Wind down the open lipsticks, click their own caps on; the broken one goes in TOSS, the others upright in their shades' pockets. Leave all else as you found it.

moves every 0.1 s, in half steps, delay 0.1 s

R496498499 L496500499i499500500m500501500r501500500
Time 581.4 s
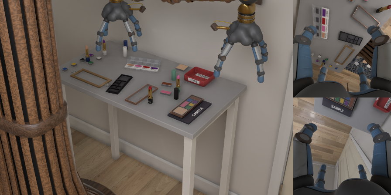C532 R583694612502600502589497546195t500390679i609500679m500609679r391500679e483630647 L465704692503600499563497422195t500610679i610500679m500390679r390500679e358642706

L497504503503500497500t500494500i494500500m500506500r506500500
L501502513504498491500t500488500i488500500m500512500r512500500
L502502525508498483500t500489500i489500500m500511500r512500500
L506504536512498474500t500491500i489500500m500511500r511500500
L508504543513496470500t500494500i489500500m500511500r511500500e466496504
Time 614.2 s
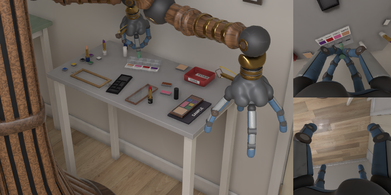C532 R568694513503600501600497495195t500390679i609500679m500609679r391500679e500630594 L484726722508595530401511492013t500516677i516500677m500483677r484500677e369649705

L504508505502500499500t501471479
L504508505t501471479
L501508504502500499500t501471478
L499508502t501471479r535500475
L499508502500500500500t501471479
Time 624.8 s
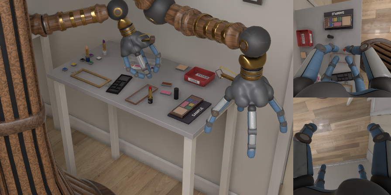C532 R568694513503600501600498495195t500390679i609500679m500609679r391500679e500630594 L495717641539592492506489401036t500528679i528500679m500472679r472501678e357658634

L476514505e528510525
L480512504502500501500e530512524
L482512503502500501500e534512521
L486510502e537512520
L490506501
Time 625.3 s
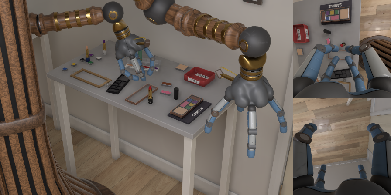C532 R568694513503600501600498495195t500390679i609500679m500609679r391500679e500630594 L490720642538593494507491401036t500528679i528500679m500472679r472501678e354658636

L492504500
hold
hold
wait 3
L499502496
L498502494
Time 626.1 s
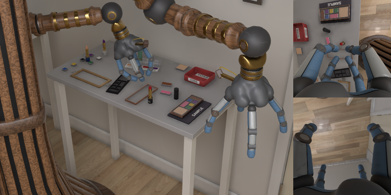C532 R568694513503600501600498495195t500390679i609500679m500609679r391500679e500630594 L489720642537593494507491401036t500528679i528500679m500472679r472501678e353657636

hold
hold
L498504501i499500499
L504506499501500502500t500495500i495500499m500504500r504499500
L511508497502500506500i495500500
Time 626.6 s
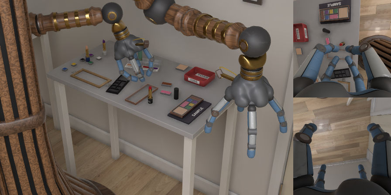C532 R568694513503600501600498495195t500390679i609500679m500609679r391500679e500630594 L489720642537593494507491401036t500528679i527500679m500472679r472501678e354657636

L519512494502500514500m500504500r504500500
L525516494503500522500t500497499i496500498m500505498r505500498
L530526495504500528500t500499500i499500500m500501500r501500500
L527534494504500532500t500497499i495500498m500504498r504500498
L520536496504500534500t500494497i490500496m500509496r509500496
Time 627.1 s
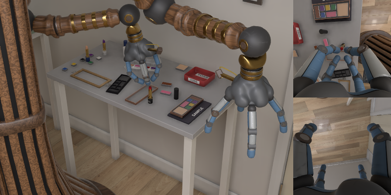C532 R568694513503600501600497495195t500390679i609500679m500609679r391500679e500630594 L496725640519598497508496400025t500522678i522500678m500478678r478500678e370662642

L512538498505500530500t500500501i501500501m500500501r500500501
L504540499502500520500t500501501i501500501m500499501r499500501
L498538499501500510500t500498499i498500499m500503499r502500499
L498528499t500497500i498500501m500502501r501500501
L496520499t500497501r501500502
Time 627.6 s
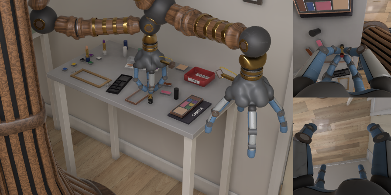C532 R568694513503600501600497495195t500390679i609500679m500609679r391500679e500630594 L498735640499600501509501400016t500518677i517500677m500482677r482500676e389663650

Li499500502m500501502r500500502
Lt500497501i497500501m500503501r503500501
L498502501t500495500i496500500m500504500r505500500
Lt500495500i495500500m500505500r505500500
Lt500498499i496500498m500504498r504500498
